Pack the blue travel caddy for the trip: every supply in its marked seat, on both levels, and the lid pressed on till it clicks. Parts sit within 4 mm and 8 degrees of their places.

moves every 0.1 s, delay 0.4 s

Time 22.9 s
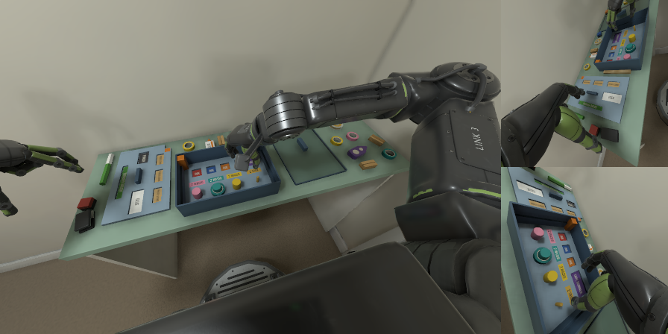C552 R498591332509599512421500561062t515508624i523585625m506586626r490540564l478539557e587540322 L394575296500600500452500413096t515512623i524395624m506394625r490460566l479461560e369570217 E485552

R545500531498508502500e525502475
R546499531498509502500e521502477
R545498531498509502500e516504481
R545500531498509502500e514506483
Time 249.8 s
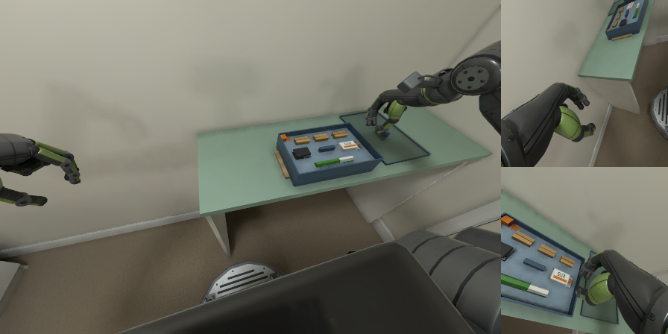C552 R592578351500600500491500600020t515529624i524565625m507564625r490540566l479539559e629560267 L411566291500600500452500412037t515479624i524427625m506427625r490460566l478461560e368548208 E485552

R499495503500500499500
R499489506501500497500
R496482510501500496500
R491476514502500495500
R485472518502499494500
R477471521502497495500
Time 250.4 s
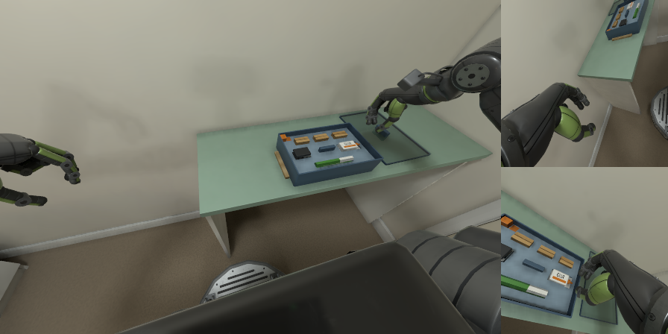C552 R591577352501600500491500600020t515529624i524565625m507564625r490540566l479539559e629559268 L411565291500600500452500412037t515479624i524427625m506427625r490460566l478461560e368548208 E485552

R468472522502495496500e487475535
R459476522501495498500e481485542
R453483521500494501500e477494544
R452487518499493503500e477499539
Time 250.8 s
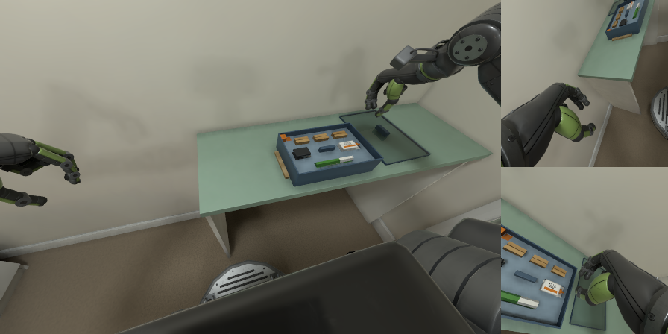C552 R587566358509600503490498600020t515529624i524565625m507564625r490540566l479539559e627551276 L411565291500600500452500412037t515479624i524427625m506427625r490460566l478461560e368548208 E485552

R455491514499493505500e476501535
R458495510498494506500e478506530
R466499507498496506500e481509524
R474500504498497505500e485509518
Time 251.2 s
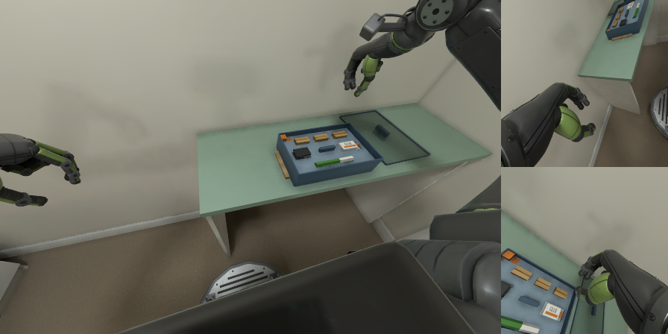C552 R570557367510599504482498598020t515529624i524565625m507564625r490540566l479539559e619544292 L411566291500600500452500412037t515479624i524427625m506427625r490460566l478461560e368548208 E485552

R484500502498498503500
R493500500
hold
hold
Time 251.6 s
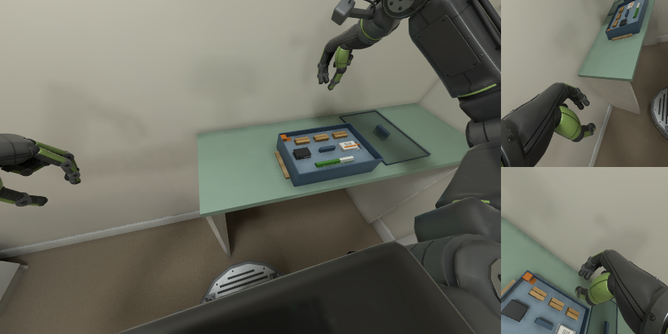C552 R553556371502600501474499597020t515529624i524565625m507564625r490540566l479539559e610546305 L411566290500600500452500412037t515479624i524427625m506427625r490460566l478461560e368548208 E485552

hold
hold
hold
hold
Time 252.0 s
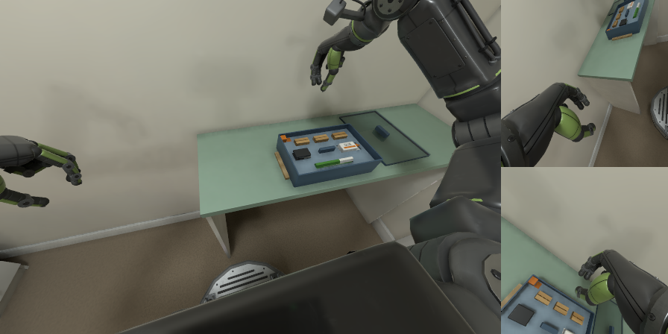C552 R550557371500600500473500596020t515529624i524565625m507564625r490540566l479539559e607548308 L411567290500600500452500412037t515479624i524427625m506427625r490460566l478461560e368548207 E485552

R501498499
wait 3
R510504501500505500500
R520509503500510500500
R529513504500515500500
R533515505500518500500
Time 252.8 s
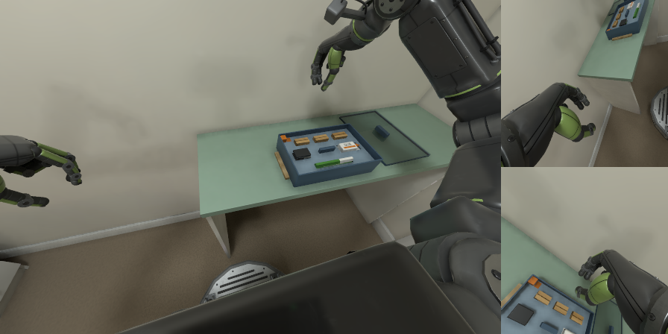C552 R550556371500600500473500596020t515529624i524565625m507564625r490540566l479539559e608548308 L411566290500600500452500412037t515479624i524427625m506427625r490460566l478461560e368548207 E485552

R535516505500519500500
R536517506500520500500
R537516506501520500500
R536516506500519500500
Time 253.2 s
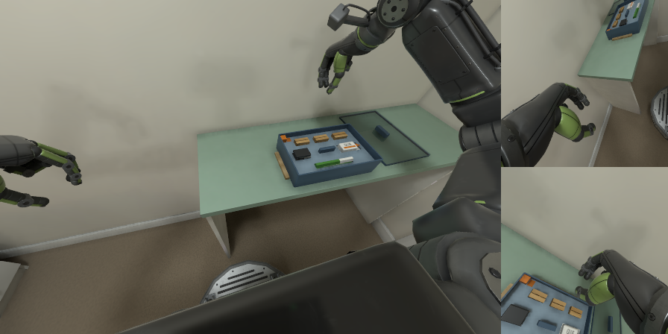C552 R558560373500600500486500599020t515529624i524565625m507564625r490540566l479539559e611549305 L411566290500600500452500413037t515479624i524427625m506427625r490460566l478461560e368548207 E485552

R536516506500519500500
R536517506500520500500
R535516506500520499500
R536516506500520499500
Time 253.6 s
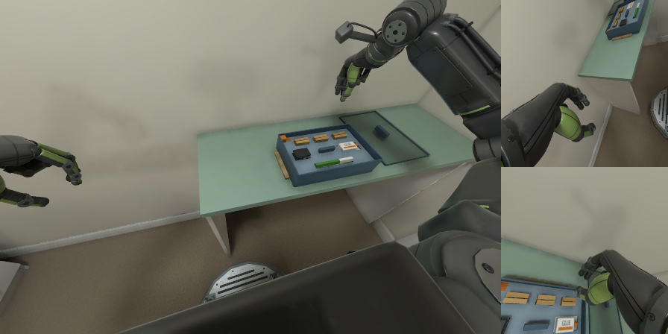C552 R571566375500600500512500599020t515529624i524565625m507564625r490540566l479539559e615551299 L411566290500600500452500413037t515479624i524427625m506427625r490460566l478461560e368548207 E485552

R536516506500519500500
R535516506500519500500
R535516506501519499500
R535516506501520499500
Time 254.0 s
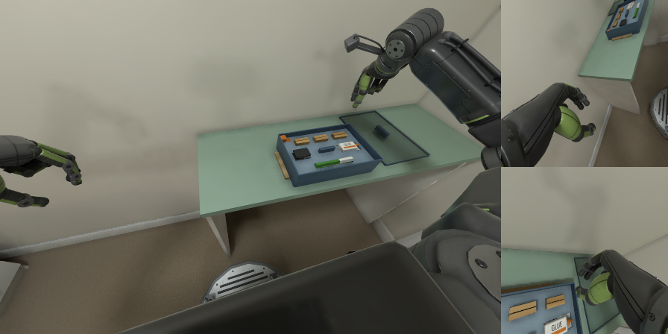C552 R586574378499600500540500592020t515529624i524565625m507564625r490540566l479539559e617553296 L411566290500600500452500412037t515479624i524427625m506427625r490460566l478461560e368548207 E485552

R536517506500520500500
R535517506500519500500
R535517506500519499500
R535518506500519499500e494502509
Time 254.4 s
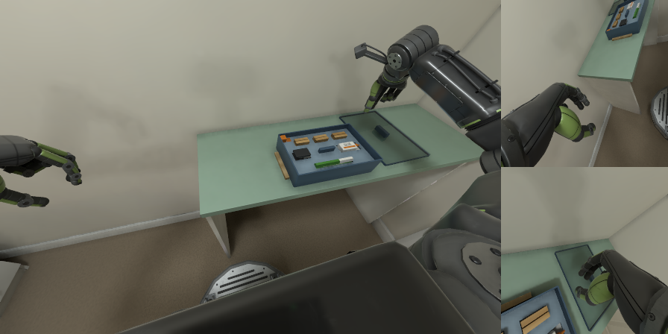C552 R604582381500600500567500574020t515529624i524565625m507564625r490540566l479539559e618554295 L411566290500600500452500412037t515479624i524427625m506427625r490460566l478461560e368548207 E485552

R535522506500519499500e492502511
R532523505501518500500
R522524504500513500500
R514522502500508499500
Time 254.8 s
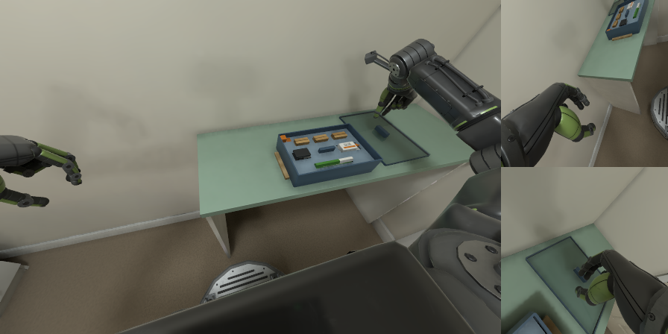C552 R619590384500600500586500551020t515529624i524565625m507564625r490540566l479539559e616556298 L411566290500600500452500412037t515479624i524427625m506427625r490460566l478461560e368548207 E485552

R506514501500504499500
R502505500
hold
R500499499
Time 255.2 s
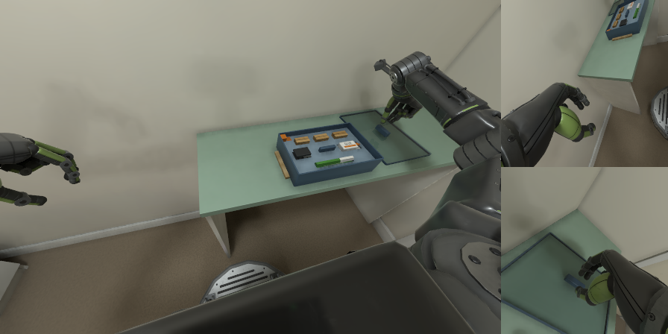C552 R632599386499600500596501528020t515529624i524565625m507564625r490540566l479539559e612557302 L411565291500600500452500412037t515479624i524427625m506427625r490460566l478461560e368548208 E485552

hold
hold
hold
hold
